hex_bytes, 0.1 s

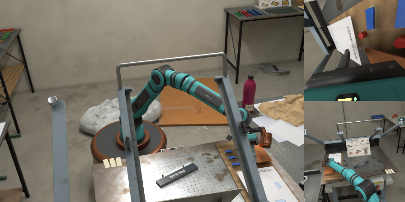R 418 1032 1193, 11 64 -76, -10 77 63, 28. Base. Camera 1090, -3 49 87, 100 6 0

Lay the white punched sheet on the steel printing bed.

8017FF864800800800BDF800800800
